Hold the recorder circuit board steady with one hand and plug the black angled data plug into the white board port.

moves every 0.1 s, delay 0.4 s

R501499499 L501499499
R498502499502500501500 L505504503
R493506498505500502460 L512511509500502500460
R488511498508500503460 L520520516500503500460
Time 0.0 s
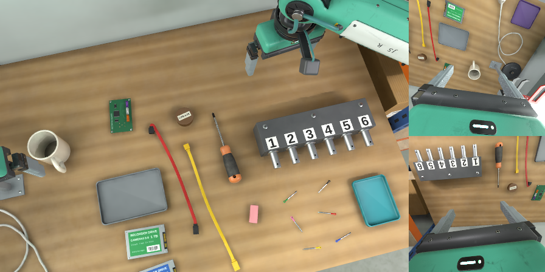C574 R536654332501600500406501466110e620611292 L414644270500600500405500467110e383603183

R483516498511500504460 L526529522500504500460
R479520498513500505460 L530533526500504500460
R477521497514500506460 L532534527500505500500e514508536
R477521497515500506470 L532535526501505500500e516508536
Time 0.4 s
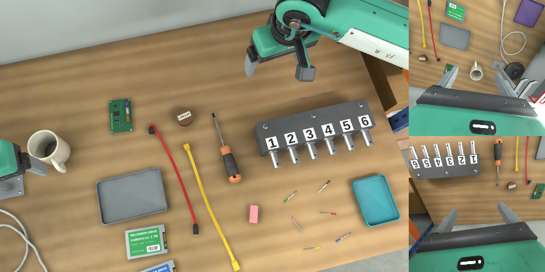C574 R534656332499600505406501466086e620611292 L418647273500600500405500469078e383603185

R477520496515500506500 L532535526501505500500
R477521496515500505500 L531535526501505500500
R478521497515500505500 L531535526501504500500
R478522497515500506500 L531536526501504500500
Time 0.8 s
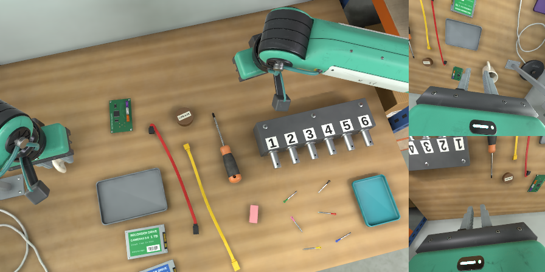C574 R524665332491596525406500467007e619615292 L431663285500600499403500476030e388607199

R479522497515500506500 L530537526500505500500
R481522497515500506500 L529537525500505500500
R482521497514500505500 L529538525501505500500
R485520497513500505500 L526536522501504500500e528520528
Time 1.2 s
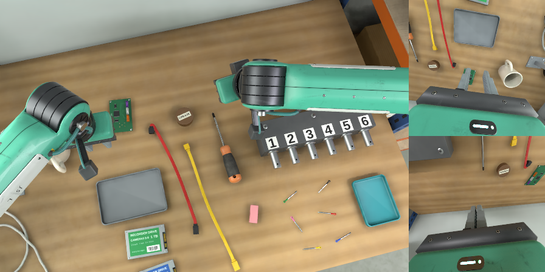C574 R514675331484587547406501467003e616619294 L445679297500600500402500482030e396613214

R488518498511500504500 L521533518501504500500
R492515498508500503500 L515527512
R494511498 L510521507501501500500
R497507498502500501500 L505511504
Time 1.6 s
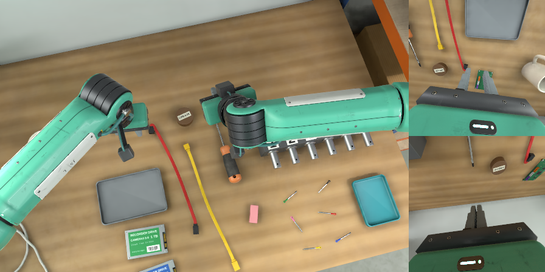C574 R506684330478575562406500467003e610627295 L456694307500600499401500489030e408622229

hold
R501500498 L500499499
L500499499
hold
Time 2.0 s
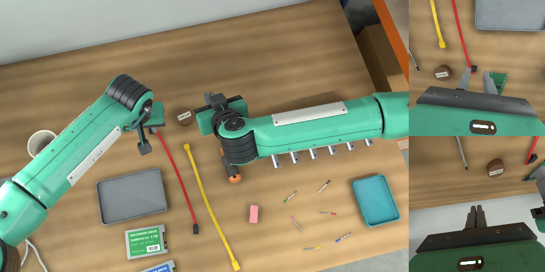C574 R502691330475566571406500467003e606633296 L464707313500600500400500493030e416629236

hold
hold
R500498499 L501498498
hold
hold
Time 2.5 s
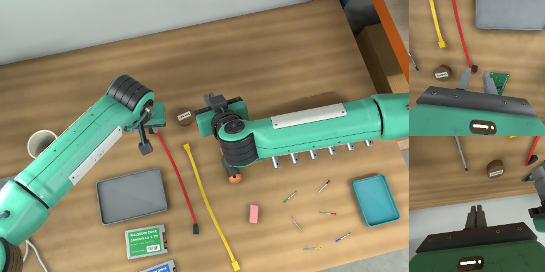C574 R502692329475565571406500467003e606634296 L464708314500600500400500493030e416629236

L500500499
L501510501500501500500
L502519504
L502521503500501501500
L501518500
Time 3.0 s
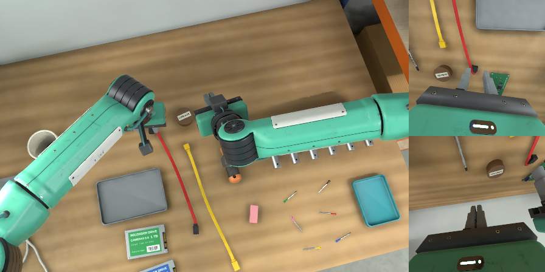C574 R502692329475565571406500467003e606634296 L464708313500600500400500493030e416629236

L500510499
hold
hold
L501499499500500500470
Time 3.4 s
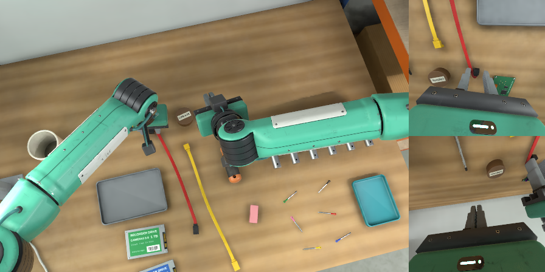C574 R502692329475565571406500467003e606634296 L465715315500600500400500494030e419633237

hold
hold
hold
hold
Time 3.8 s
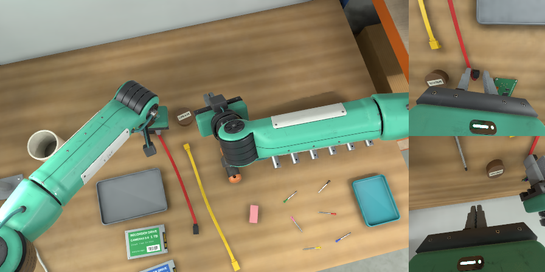C574 R502692329475565571406500467003e606634296 L465717315499600500400499494030e419635238

hold
L500493499500497500500
L499486499500493500500
L498484500500486500500
L497485501501479500500
L496486503501475500500
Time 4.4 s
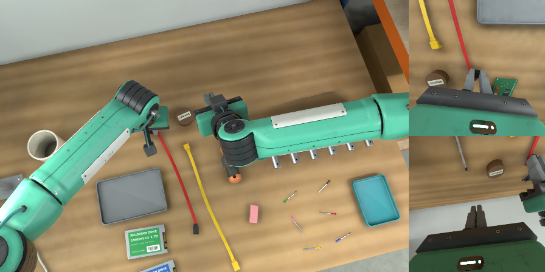C574 R502692329475565571406500467003e606634296 L465717315499600500400499494013e419635238

R499500498 L494487505500474500500
R492502493 L492489506500473500500
R484506488 L491491507500473501500e505495503
R473510481 L489494508501474501500e505496503
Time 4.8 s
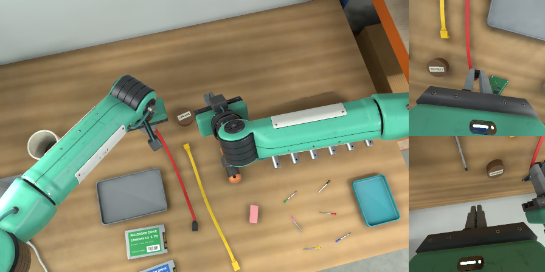C574 R502692329475565571406500467003e606634296 L464711316499600500405500469013e418632237

R466512476500500499500 L489496508501474500500e505501504
R461513475 L488499508501474500500e506504505
R459514477 L488500508501474501500e507502505
R457514480 L489501508500473501500
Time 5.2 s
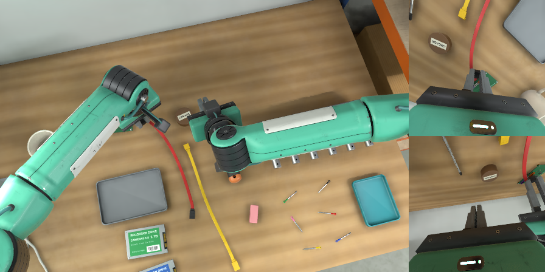C574 R498693327475565571406499467003e602635296 L461707318499600500422499437013e419629238

R455513484 L489501509501473500500
R454513488 L490502508501474500500
R454513493 L490502508501475501500
R456514499 L492503507500478501500
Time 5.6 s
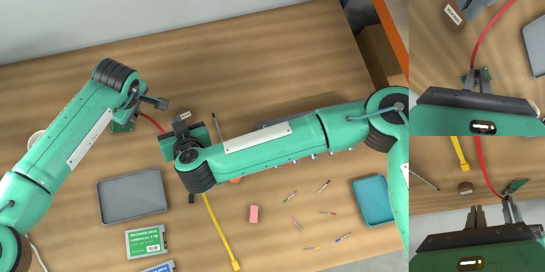C574 R479700316475566571406500467003e583640296 L455707323498600500458499409013e420629239

R459515504 L493503506500482500500
R467514509 L494505505501489500500
R477512512 L495506504501495501500
R487507511 L497504502
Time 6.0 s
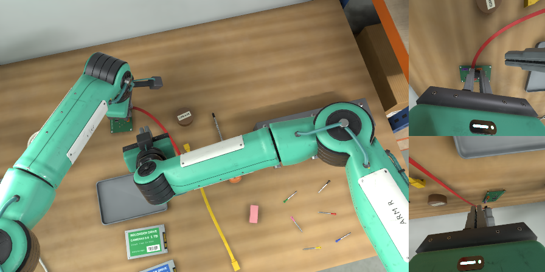C574 R461706312476566571406501467003e563646290 L451708327498600500493500400013e423630240

R494504508
L501498499500500500500
R501500501
hold
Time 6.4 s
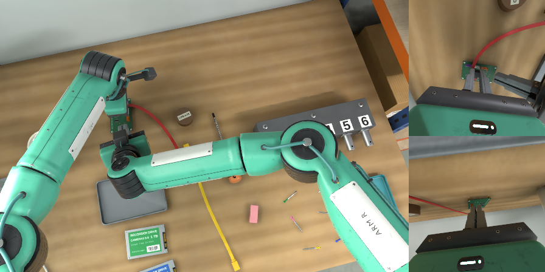C574 R445713317476566571406501467003e548650283 L447711330498600500512500401013e425633242

hold
hold
hold
R502498500
L502498499
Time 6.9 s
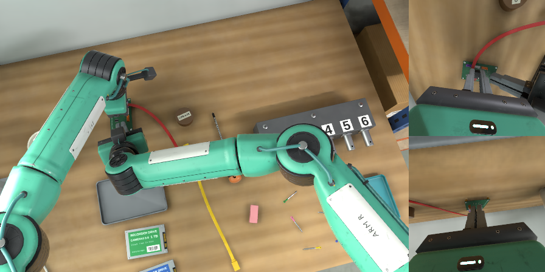C574 R443714318475566571406500467003e546651282 L447711330498600500512500401013e425633242

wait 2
L501499499
hold
R501501500
R500506501
R499509500
R500509500
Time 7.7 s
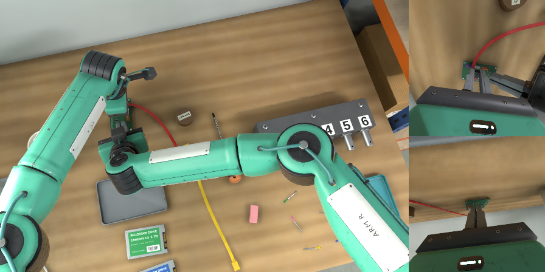C574 R444714318475566571406500467003e547651282 L447711330498600500512500401013e425633242

R501509500
R502508499
R501507499
R501507500498500499500
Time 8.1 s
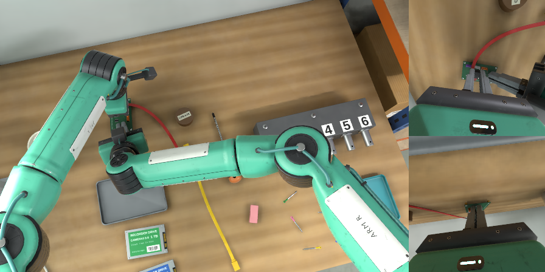C574 R443716319475565572406500467003e546652281 L447711330498600500512500401013e425633242

hold
hold
L501501500
L501504501
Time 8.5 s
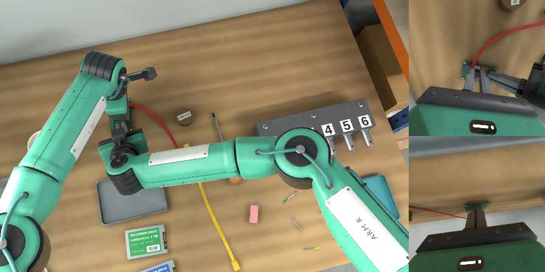C574 R443716319475564572406500467003e545653281 L447711330498600500512500401013e426633242

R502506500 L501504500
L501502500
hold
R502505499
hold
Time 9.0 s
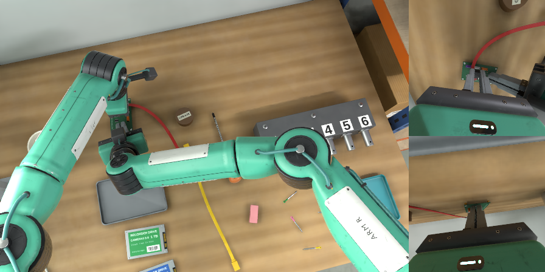C574 R443716319475565572406500467003e545652281 L447712330498600500512500401013e426634242

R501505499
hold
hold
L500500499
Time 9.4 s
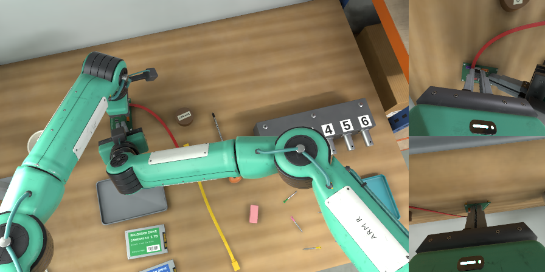C574 R443716319475565572406500467003e546652281 L447713330498600500512500401013e426634242

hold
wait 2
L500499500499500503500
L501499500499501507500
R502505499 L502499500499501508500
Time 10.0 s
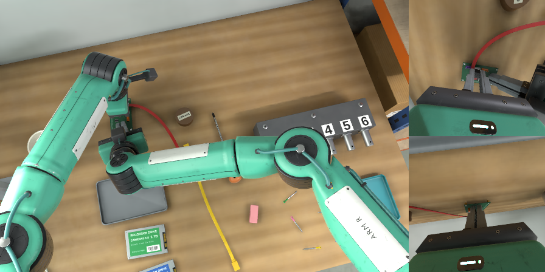C574 R443716319475565572406500467003e545652281 L447713330498600500512500401013e426634242

L501500499499500507500
L500499500
hold
hold
